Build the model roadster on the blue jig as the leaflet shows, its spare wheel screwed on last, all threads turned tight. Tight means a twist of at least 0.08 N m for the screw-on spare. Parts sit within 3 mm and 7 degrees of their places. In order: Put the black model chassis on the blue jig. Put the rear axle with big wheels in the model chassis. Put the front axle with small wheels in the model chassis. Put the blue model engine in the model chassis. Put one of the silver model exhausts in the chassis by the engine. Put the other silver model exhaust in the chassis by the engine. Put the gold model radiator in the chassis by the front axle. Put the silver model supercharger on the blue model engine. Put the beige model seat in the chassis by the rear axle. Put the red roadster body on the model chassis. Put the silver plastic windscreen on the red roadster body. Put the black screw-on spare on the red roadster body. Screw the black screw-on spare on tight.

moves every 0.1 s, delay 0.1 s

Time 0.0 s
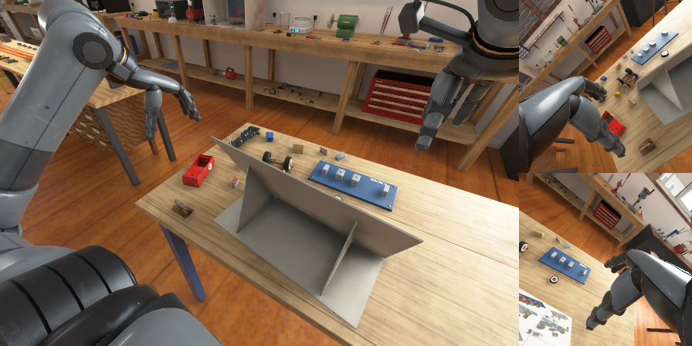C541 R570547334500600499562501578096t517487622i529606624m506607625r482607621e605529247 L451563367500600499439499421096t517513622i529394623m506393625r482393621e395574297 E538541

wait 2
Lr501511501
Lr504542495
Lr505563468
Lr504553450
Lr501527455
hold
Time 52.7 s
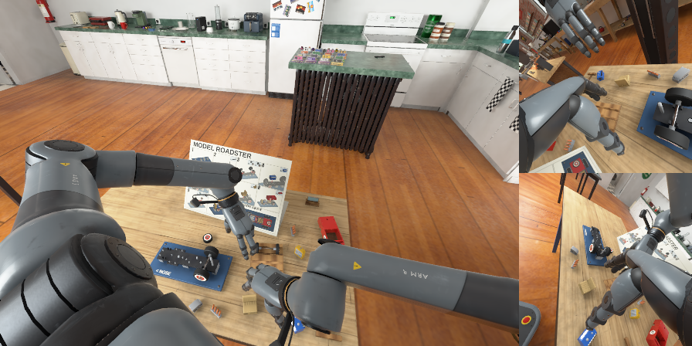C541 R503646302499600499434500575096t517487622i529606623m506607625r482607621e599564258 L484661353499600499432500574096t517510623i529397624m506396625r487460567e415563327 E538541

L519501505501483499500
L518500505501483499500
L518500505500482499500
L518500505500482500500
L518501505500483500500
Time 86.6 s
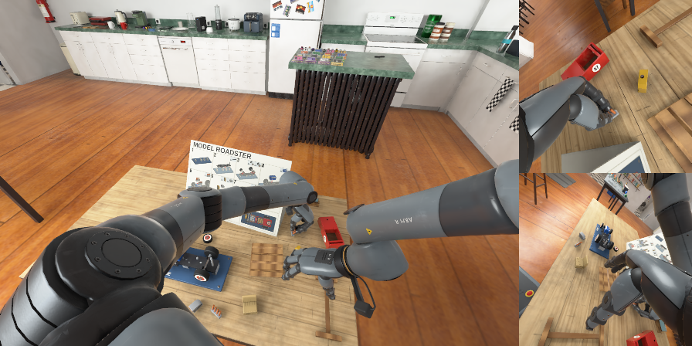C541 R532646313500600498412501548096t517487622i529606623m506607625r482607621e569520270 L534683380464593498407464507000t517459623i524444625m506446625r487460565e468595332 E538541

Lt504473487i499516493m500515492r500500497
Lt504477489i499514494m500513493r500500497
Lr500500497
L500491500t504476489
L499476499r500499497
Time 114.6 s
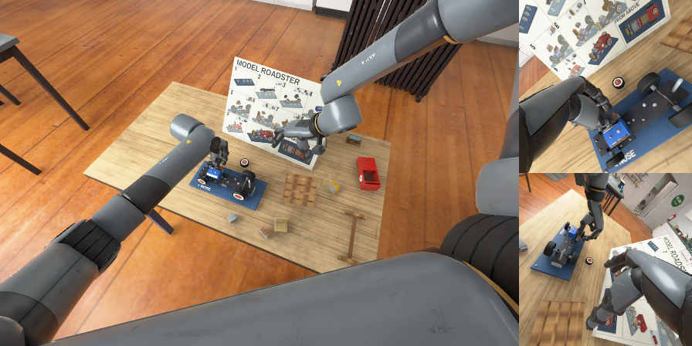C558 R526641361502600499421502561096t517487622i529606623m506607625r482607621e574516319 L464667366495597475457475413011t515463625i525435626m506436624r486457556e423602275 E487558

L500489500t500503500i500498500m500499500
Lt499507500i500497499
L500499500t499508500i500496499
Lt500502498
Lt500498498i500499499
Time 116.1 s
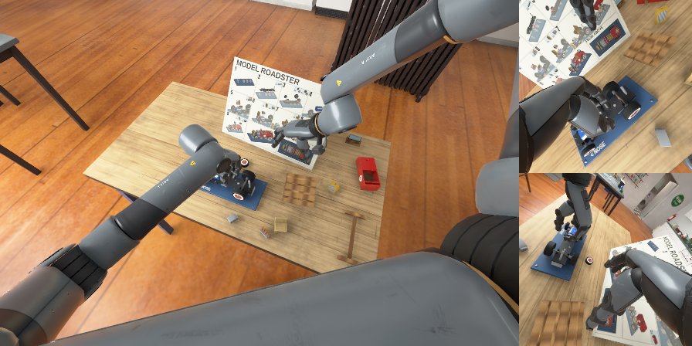C558 R526641361502600499421502561096t517487622i529606623m506607625r482607621e574516319 L477660345490596473447472420019t517471623i525435624m506435624r487460567e417608265 E487558

L527502461497510502500
L529503462497512503500
L531503465497514503500
L529507471497514502500
L520515482498509501500
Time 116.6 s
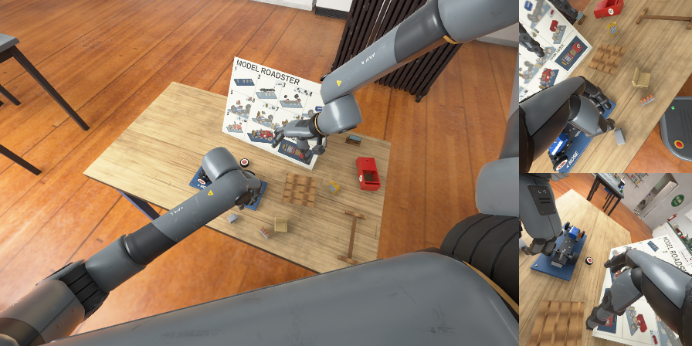C558 R526641361502600499421502561096t517487622i529606623m506607625r482607621e574516319 L491661323480594473433467434019t517471623i525435624m506435624r487460567e419611260 E487558

L509520491499504501500
L503513496
hold
L500501500
hold
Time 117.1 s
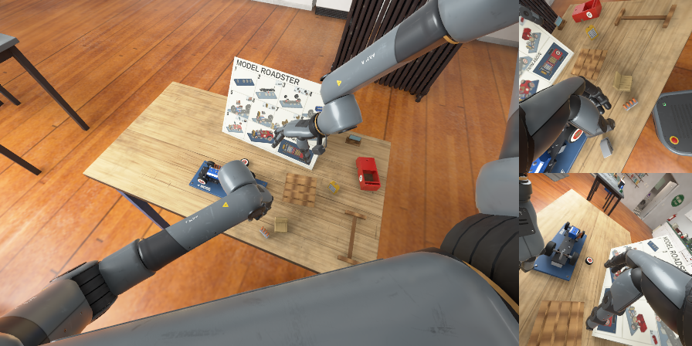C558 R526641361502600499421502561096t517487622i529606623m506607625r482607621e574516319 L497667318476593473428464441019t517471623i525435624m506435624r487460567e422612260 E487558

hold
L500498500
L500489500
L500478500
L500471500
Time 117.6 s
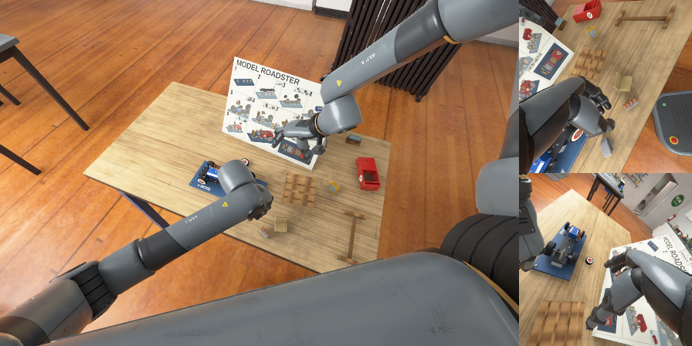C558 R526641361502600499421502561096t517487622i529606623m506607625r482607621e574516319 L497666318476593473428464441019t517471623i525435624m506435624r487460567e422612260 E487558

L500469500
L500472500
L500478500
L500488500
hold
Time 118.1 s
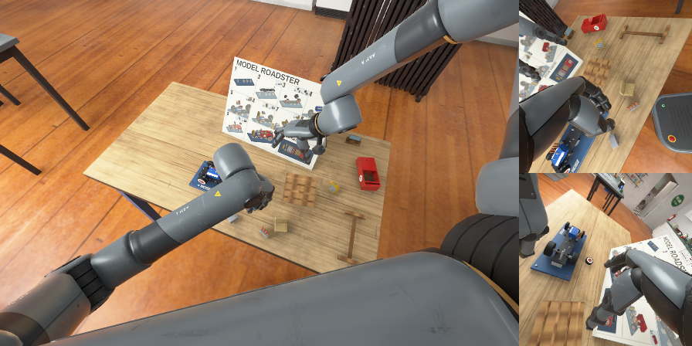C558 R526641361502600499421502561096t517487622i529606623m506607625r482607621e574516319 L497651318476593473428465441019t517471623i525435624m506435624r487460567e421610263 E487558

hold
hold
hold
L507509494503498497500t500499500
L514518489506495494500t500493499i500503500m500503499r500500499
L517524484508493493500t500498500i500501500m500502500r500499500
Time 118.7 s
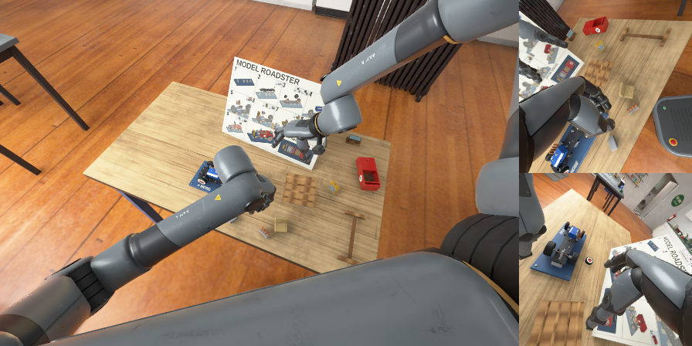C558 R526641361502600499421502561096t517487622i529606623m506607625r482607621e574516319 L499653316480595475428468438019t517470623i525435624m506435624r487460567e421611261 E487558

L518527484509492493500t500495499i500502499m500503499r500500499
L513527488507494495500t501489496i500506498m500506498r500500498
L507524494504498497500t500502500i500500501m500500501r500500501
L502515498i500499501m500499501r500500501
L500505500
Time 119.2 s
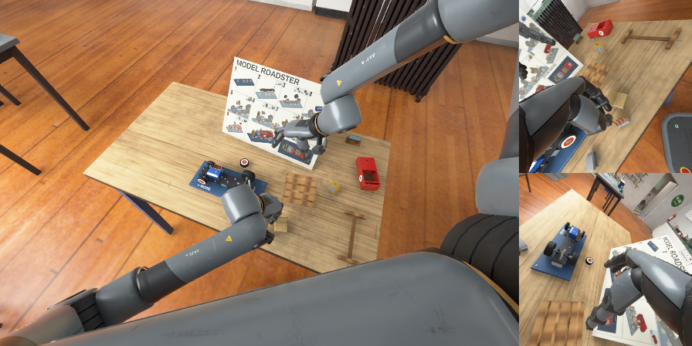C558 R526641361502600499421502561096t517487622i529606623m506607625r482607621e574516319 L506666311490598485432482429007t517463622i525439624m506439624r487460566e422616249 E487558

hold
Lt500501501
hold
L500500500
hold
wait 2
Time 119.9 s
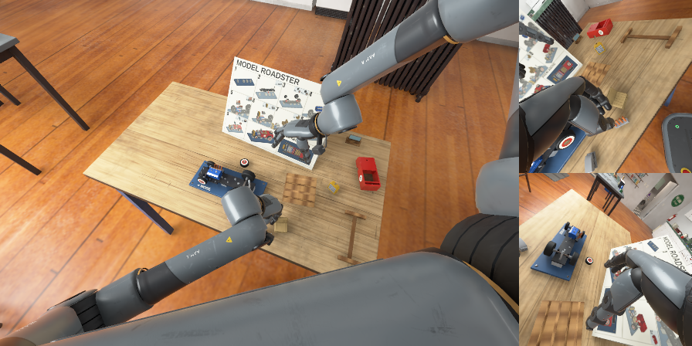C558 R526641361502600499421502561096t517487622i529606623m506607625r482607621e574516319 L506667311490598485432482429015t517469624i525437625m506438624r487460567e422617248 E487558

L499513498500499501500
L498526496
L498526495500499501500
L498519497
L499511498
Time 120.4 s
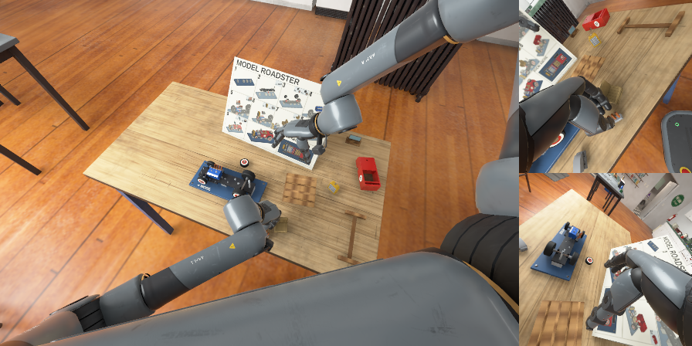C558 R526641361502600499421502561096t517487622i529606623m506607625r482607621e574516319 L505676310489598484433481428015t517469624i525437625m506438624r487460567e423617246 E487558

hold
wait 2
Lt500494500i500505500m500505500
hold
Lt500494500m500505500
Lt500495500i500505500m500505500
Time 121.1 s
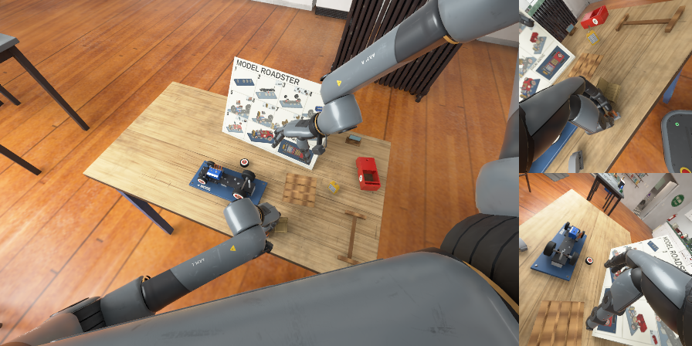C558 R526641361502600499421502561096t517487622i529606623m506607625r482607621e574516319 L505678310489598485433481428008t517465624i525441625m506441625r487460567e423618245 E487558

Lt500495500i500505500m500505500
Lt500498500i500505500m500505500
Lt501492497i500503498m500503498
Lt503478491i499509496m500508495r500500498
Lt505465482i499515492m500514491r500500497
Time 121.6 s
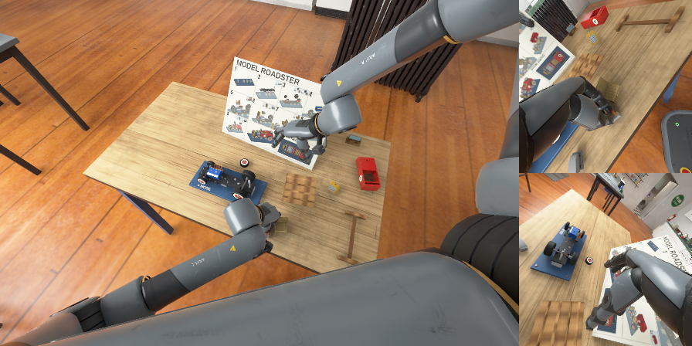C558 R526641361502600499421502561096t517487622i529606623m506607625r482607621e574516319 L505678310489598485433481428001t517463624i524445625m506446625r487460567e423618245 E487558

Lt505465481i499518492m500515491
Lt505468484r500500497
Lt504476489i499513495m500511494r500500497
hold
Lr500500497
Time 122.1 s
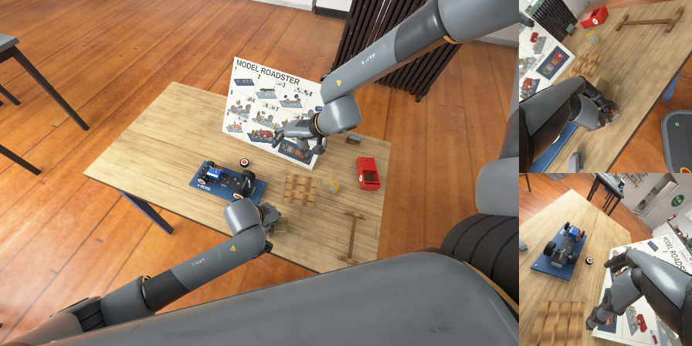C558 R526641361502600499421502561096t517487622i529606623m506607625r482607621e574516319 L505678310489598485433481428000t516459623i524445624m506446624r487460562e423618245 E487558

hold
L499491500500501500500
L498475501500503500500i499514494r500499498
L495467504500507500500
L492469507500513500500t504475488i499515494m500512494r500499498
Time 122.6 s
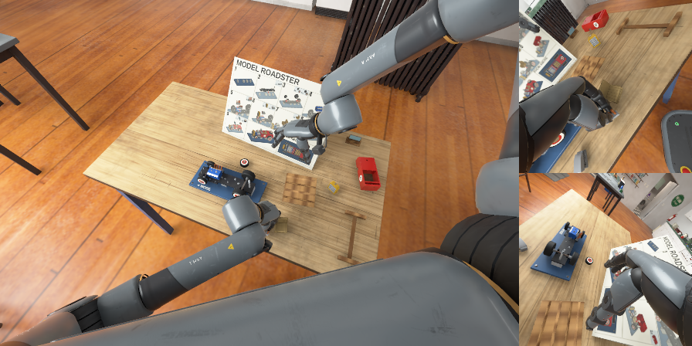C558 R526641361502600499421502561096t517487622i529606623m506607625r482607621e574516319 L505673310489598485432482429000t517459623i524444625m506446624r487459559e422617246 E487558

L490475509500517500500t505471486i499516493m500514493r500499498
L489482510499519500500t505468483i499518491m500515491
L489488510499519500500t505469484i499518492m500515492r500499499
L490491509500519501500t505468483m500515491
L490494509500518501500t504474488i499514494m500512494
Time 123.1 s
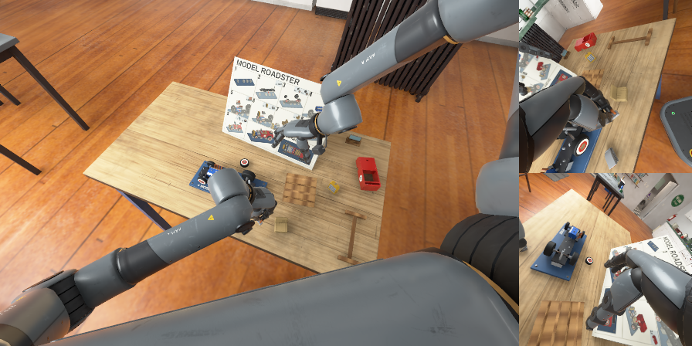C558 R526641361502600499421502561096t517487622i529606623m506607625r482607621e574516319 L499660315485598489413482454000t517459623i524445624m506446624r486458556e414610257 E487558

L489495509500518500500t504476489m500511494
L489497510500518500500i499514494
L489498510499519500500t504476489
L489499509499519500500
L489499509500518500500t504474488i499515494
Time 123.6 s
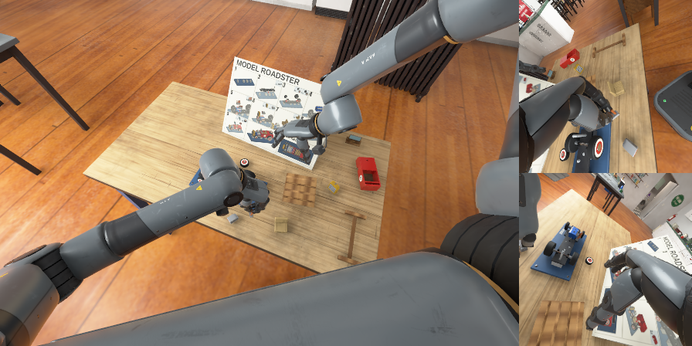C558 R526641361502600499421502561096t517487622i529606623m506607625r482607621e574516319 L494658320482598495403481487000t517459623i524445625m506446624r486457556e410602266 E487558

L489499509500518501500t504476489i499514494
L489499509500519501500
L490499509500519500500
L490499509500518500500
L489499509500518500500
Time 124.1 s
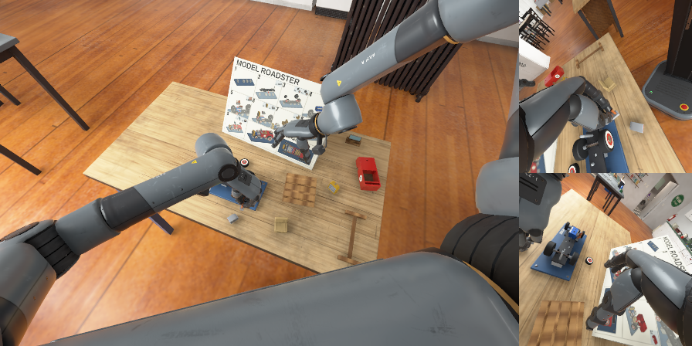C558 R526641361502600499421502561096t517487622i529606623m506607625r482607621e574516319 L487658325481598502404481522000t517459623i524445625m506446624r486457556e409596274 E487558

L489499509500519500500
L489499509501519501500
L489499509501518501500
L489499509500518500500
L489499509500519500500
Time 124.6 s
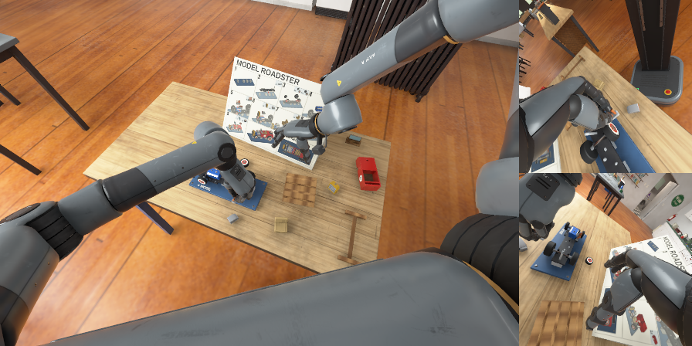C558 R526641361502600499421502561096t517487622i529606623m506607625r482607621e574516319 L482657330482598509416480551000t517459623i524445625m506446624r486457556e411591280 E487558

L489500509500519501500
L488499509500518501500
L488499509500518500500
L489499509500518500500
L489499509501519500500
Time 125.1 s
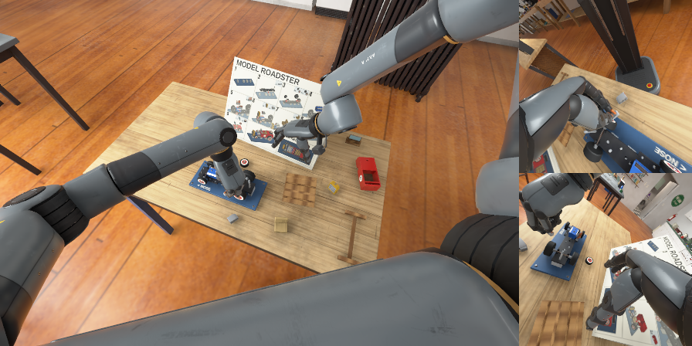C558 R526641361502600499421502561096t517487622i529606623m506607625r482607621e574516319 L476657335486598514440480577000t517459623i524445625m506446624r486457556e414587285 E487558

L489499509501519501500
L489499509501518501500
L488499510500518500500
L488499510500519500500
L489500509500519500500
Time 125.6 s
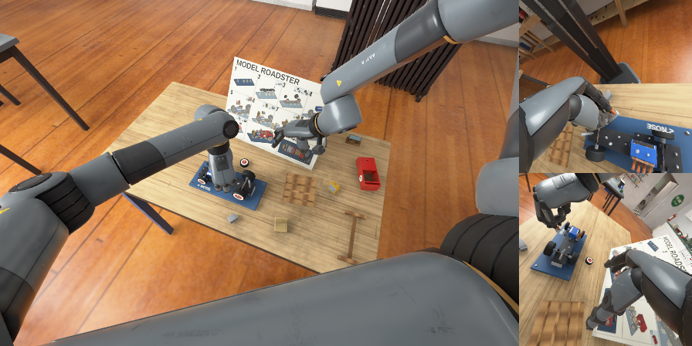C558 R526641361502600499421502561096t517487622i529606623m506607625r482607621e574516319 L469656341493598519474480594000t517459623i524445625m506446624r486457556e417583289 E487558

L489499509501518500500
L488499509501518501500
L488499509501518501500
L489499510501519500500
L489500510500519500500
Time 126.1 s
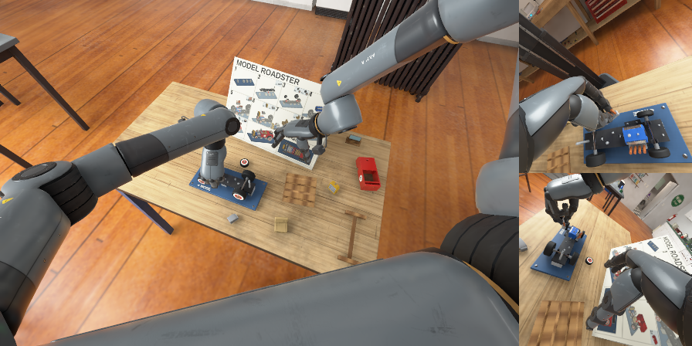C558 R526641361502600499421502561096t517487622i529606623m506607625r482607621e574516319 L463656346501598521509479597000t517459623i524445625m506446624r486457556e419580292 E487558

L489500510500518500500
L490507507501515500500
L493518505501510500500
L497519502500506500500
Lt504475488i499515493
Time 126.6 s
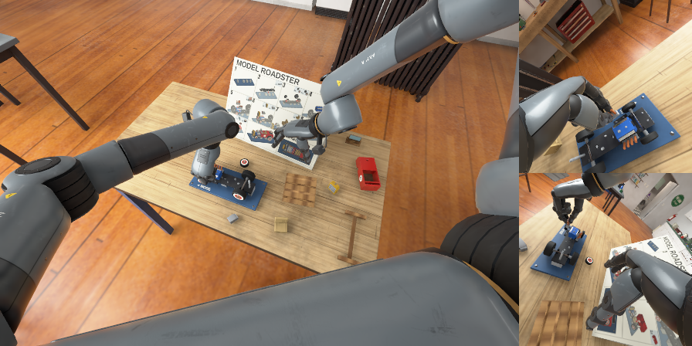C558 R526641361502600499421502561096t517487622i529606623m506607625r482607621e574516319 L458660351508598521537478590000t517459623i524445625m506446624r486457556e421579293 E487558

L500501500t504476489
L500500500t504477490i499514494
hold
hold
L500503500502501500500
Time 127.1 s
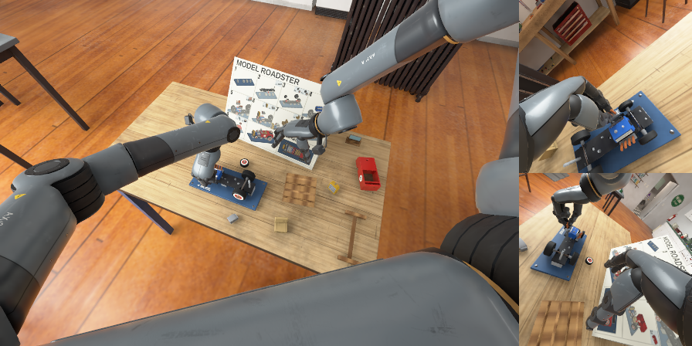C558 R526641361502600499421502561096t517487622i529606623m506607625r482607621e574516319 L457662351508598520539478589000t517459623i524445624m506446624r486457556e422580293 E487558

L501506501504502500500
L500507501505503499500
L500506501505503499500e494499498
L500504500
L500501500
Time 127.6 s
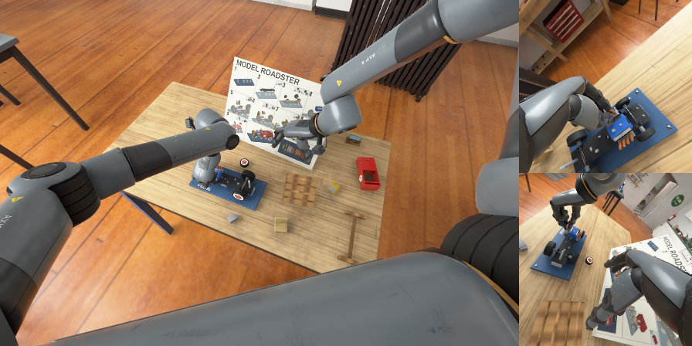C558 R526641361502600499421502561096t517487622i529606623m506607625r482607621e574516319 L458665352510596526542472586000t517460623i524445624m506446624r486457556e420581292 E487558

L500502500
L500504500
L500505500
L500504500
L500504500t504473487i499516493m500512493
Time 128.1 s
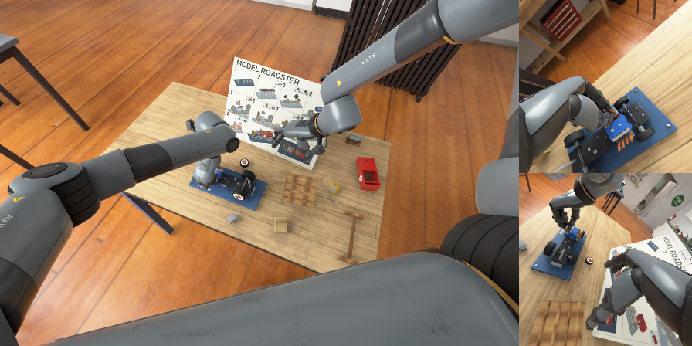C558 R526641361502600499421502561096t517487622i529606623m506607625r482607621e574516319 L458667352510596527542471586000t517459623i524445624m506446624r486457556e421581292 E487558

Lt505470485i499518492m500514493
Lt506467482i498520490m500515491
hold
hold
Lt506468483m500516491
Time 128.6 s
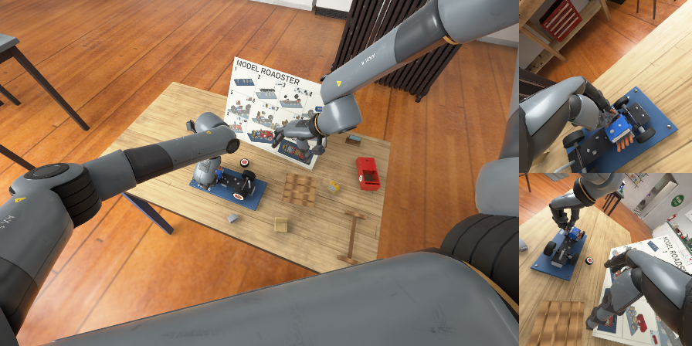C558 R526641361502600499421502561096t517487622i529606623m506607625r482607621e574516319 L458668352510596527542471586000t517459623i524445624m506446624r486457556e421581292 E487558

hold
Lt505470485i499518492m500514492
Lt500498499i500501500m500501500
Lt499505501i500501500
Lt499506502i500501500m500501500
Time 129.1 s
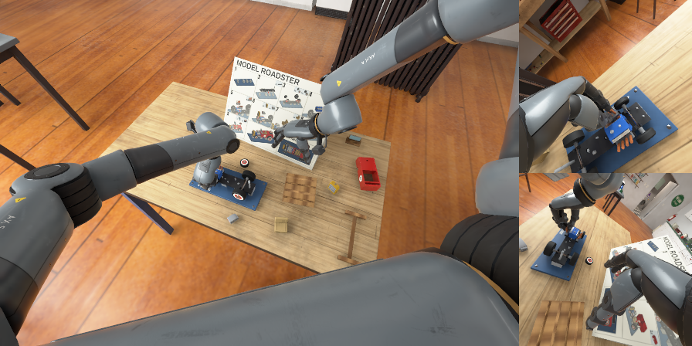C558 R526641361502600499421502561096t517487622i529606623m506607625r482607621e574516319 L458668352510596527542471586000t517459623i524444625m506445625r486457556e421581292 E487558

Lt498506502
Lm500502499
Lt499503500
Lt500500499
Lt500498498
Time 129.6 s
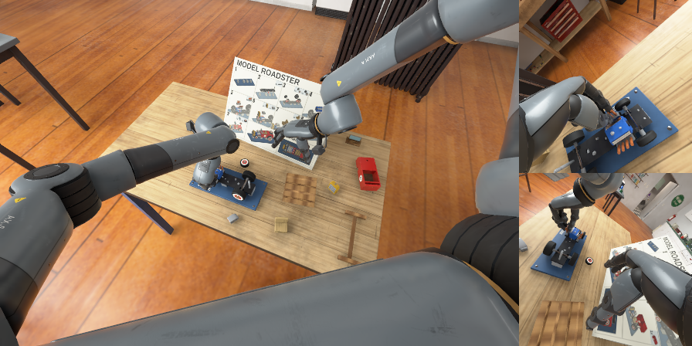C558 R526641361502600499421502561096t517487622i529606623m506607625r482607621e574516319 L457668352510596527542471586001t516462624i524444625m506445625r486457556e421581292 E487558

Lt501495498
Lt501493497
Lt502491497
Lt502489497
Lt502488497
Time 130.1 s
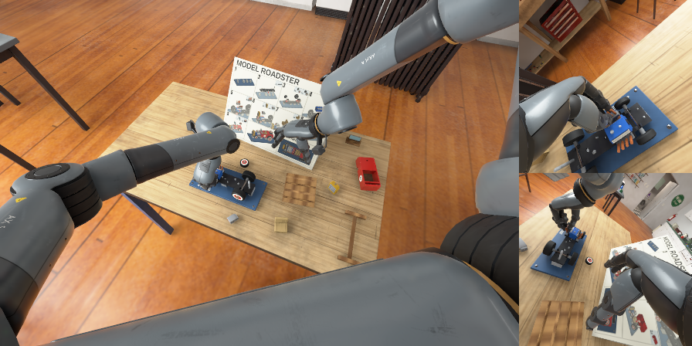C558 R526641361502600499421502561096t517487622i529606623m506607625r482607621e574516319 L458668352510596527542471586000t517460622i524443625m506444625r486457556e421581292 E487558

Lt502488497i501493500m500492500
Lt502489497i501493500
Lt502491498i501493500m500492499
Lt501497500i501493500m500492499
Lt499505501i501493499m500493498
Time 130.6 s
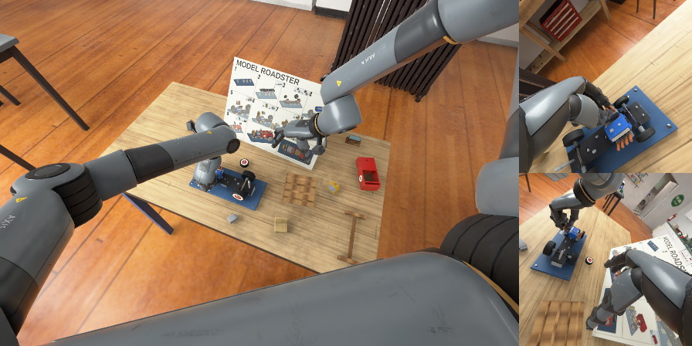C558 R526641361502600499421502561096t517487622i529606623m506607625r482607621e574516319 L458668352510596527542471586001t518452621i525433626m506434625r486457556e421581292 E487558

Lt498512502i500496499m500495499
Lt497518503i500501500m500501501
Lt498511502i500504500m500504501
Lt499505501
Lt500500501i500503500
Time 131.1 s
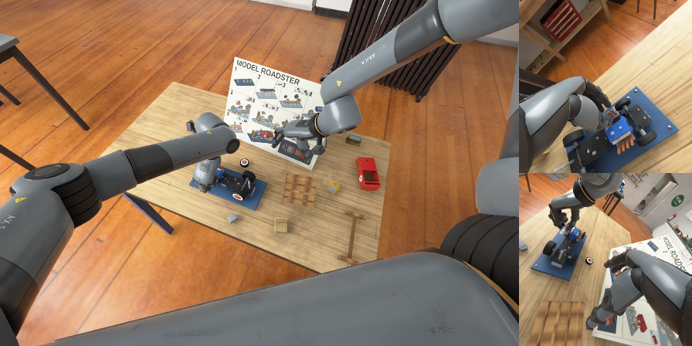C558 R526641361502600499421502561096t517487622i529606623m506607625r482607621e574516319 L458668352510596527542472586014t516462623i525431625m506431625r486457556e421581292 E487558

Lt501496499
Lt502492498
Lt502491497
Lt500498500
Lt500501500
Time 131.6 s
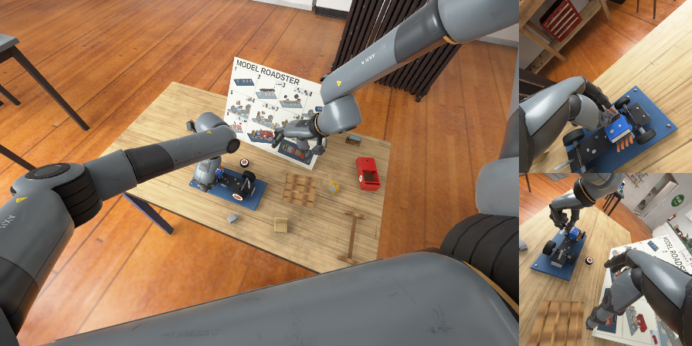C558 R526641361502600499421502561096t517487622i529606623m506607625r482607621e574516319 L458668352510596527542471586006t518456622i525433625m506433625r486457556e421581292 E487558

Lt499504501
Lt499505501
L500498500t499505501
L500492499t500503501
L500486499t500502501
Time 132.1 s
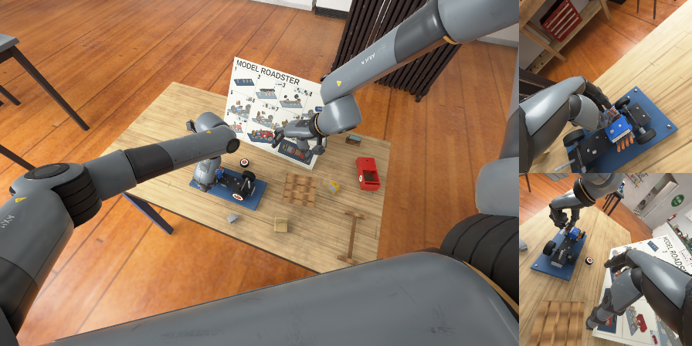C558 R526641361502600499421502561096t517487622i529606623m506607625r482607621e574516319 L458667352510596527542471586011t517460623i525433625m506433625r486457556e421581292 E487558

L500484499i500499500
L499487500t500499500
L499494500t500498500m500499500
hold
L500500500
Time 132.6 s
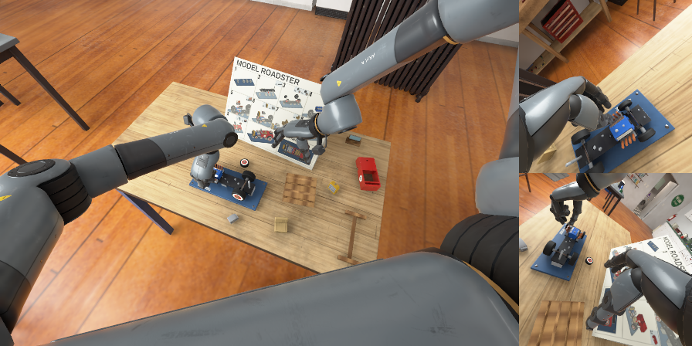C558 R526641361502600499421502561096t517487622i529606623m506607625r482607621e574516319 L457661352510596527542471586012t517461624i525433625m506433625r486457556e418579292 E487558

Lt500499499i500500499
hold
Rr500495501
Rr502473499 Li500499500
Rr505441478
Rr504440453
Rr502463448
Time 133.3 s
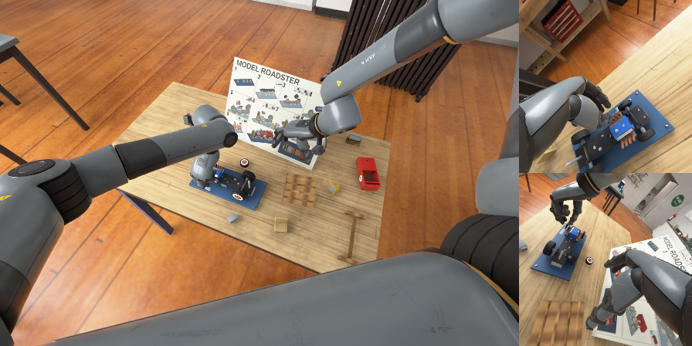C558 R526641361502600499421502561096t517487622i529606623m506607625r485577619e574516319 L457661352510596527542471586010t517459623i525432624m506432625r486457556e418579292 E487558

hold
Rr500499490
Rr500500496
R504500495500501500500r500500498
R514500484500504500500
